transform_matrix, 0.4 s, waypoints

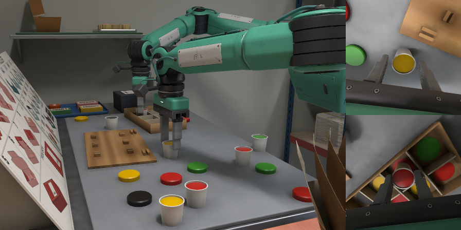R 661 -240 59, 0 -1 -100, -24 -97 1, 39. L 623 145 54, 0 0 -100, 30 -95 0, 56. Base. Camera 770 993 332, -17 -96 -23, -98 18 0
right matrix: 0.971 -0.241 -0.001 0.661 -0.241 -0.971 -0.008 -0.240 0.001 0.008 -1.000 0.059; gripper: 0.039
left matrix: 0.954 0.300 0.004 0.623 0.300 -0.954 0.000 0.145 0.004 0.002 -1.000 0.054; gripper: 0.056
base: 0.000 0.000 0.000

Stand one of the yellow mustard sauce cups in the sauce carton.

right matrix: 0.971 -0.241 0.000 0.662 -0.241 -0.971 -0.007 -0.240 0.002 0.006 -1.000 0.057; gripper: 0.036
left matrix: 0.954 0.300 0.004 0.623 0.300 -0.954 -0.001 0.145 0.003 0.002 -1.000 0.053; gripper: 0.037
